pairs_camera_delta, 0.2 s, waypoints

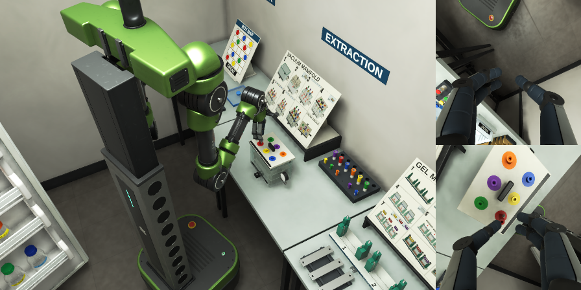R 186 -45 1629, 10 81 58, -38 57 -73, 24, tips 0 -21 146, 12 22 147, -12 19 147. L -407 -200 1939, 20 72 67, -94 -5 34, 22, tips 0 20 146, 12 -19 146, -12 -18 146. Base. Camera 2148, -7 -70 -71

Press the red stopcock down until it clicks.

R: position x=-5 y=+5 z=-5 rotation rx=+4.5 ry=-2.0 rz=+2.2 grip=-1 thumb thumb_x=+0 thumb_y=+0 thumb_z=+0 index index_x=+0 index_y=-3 index_z=+0 middle middle_x=+0 middle_y=+1 middle_z=+0 | L: position x=+0 y=+0 z=+0 rotation rx=+0.1 ry=+0.0 rz=+0.0 grip=+1 thumb thumb_x=+0 thumb_y=+0 thumb_z=+0 index index_x=+0 index_y=+0 index_z=+0 middle middle_x=+0 middle_y=+0 middle_z=+0 | base forward=+0 left=+0 turn_left=+0.0
